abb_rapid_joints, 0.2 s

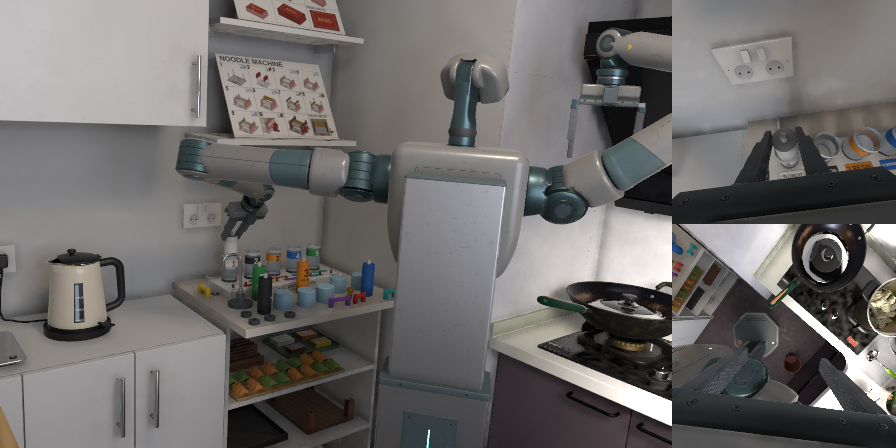R joints 32 130 25 133 -22 101 -126, 176 -328 569, 0 0 -100, -13 -99 0, 128. L joints 67 97 -86 113 -141 63 88, 480 744 188, 42 54 -73, 78 -62 0, 41. Torso joints 822. Base. Camera -1409 -33 651, 96 21 -19, 23 -97 6
T_ROB_R: MoveAbsJ [31.9,130.1,24.9,132.6,-21.9,100.8,-125.6], vmax, fine, tool0;
T_ROB_R: g_MoveTo 128.0;
T_ROB_L: MoveAbsJ [66.8,96.5,-85.7,113.0,-141.4,62.7,87.9], vmax, fine, tool0;
T_ROB_L: g_MoveTo 41.5;
Set_torso [821.8];
Set_base [0.0,0.0,0.0];

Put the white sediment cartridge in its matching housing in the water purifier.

T_ROB_R: MoveAbsJ [31.9,130.0,24.9,132.6,-21.9,100.8,-125.6], vmax, fine, tool0;
T_ROB_L: MoveAbsJ [64.2,95.0,-88.4,111.5,-145.4,59.7,92.5], vmax, fine, tool0;
T_ROB_L: g_MoveTo 26.6;
Set_base [0.0,-0.1,0.0];
